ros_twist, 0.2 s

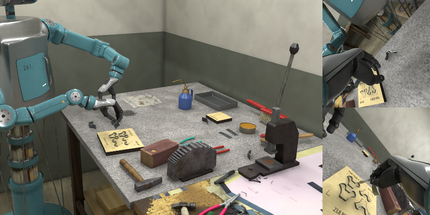R 523 15 112, 41 22 -88, 68 57 46, 0, tips 15 40 124, 24 52 126, 6 52 125. L 415 167 112, 23 -4 -97, 61 78 11, 24, tips 16 -27 124, 23 -66 125, 7 -66 125. Base. Camera 1124 -1313 717, -27 90 -35, 96 29 2

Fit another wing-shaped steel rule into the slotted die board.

right_twist: {linear: {x: 0.000, y: 0.000, z: 0.000}, angular: {x: 0.00, y: 0.00, z: 0.00}}
right_gripper: {position: 0.000}
right_thumb: {thumb_x: 0.000, thumb_y: 0.000, thumb_z: 0.000}
right_index: {index_x: 0.000, index_y: 0.000, index_z: 0.000}
right_middle: {middle_x: 0.000, middle_y: 0.000, middle_z: 0.000}
left_twist: {linear: {x: 0.000, y: 0.000, z: 0.000}, angular: {x: 0.00, y: 0.00, z: 0.00}}
left_gripper: {position: 0.024}
left_thumb: {thumb_x: 0.000, thumb_y: 0.000, thumb_z: 0.000}
left_index: {index_x: 0.000, index_y: 0.000, index_z: 0.000}
left_middle: {middle_x: 0.000, middle_y: 0.000, middle_z: 0.000}
cmd_vel: {linear: {x: 0.095, y: -0.110}, angular: {z: -0.01}}
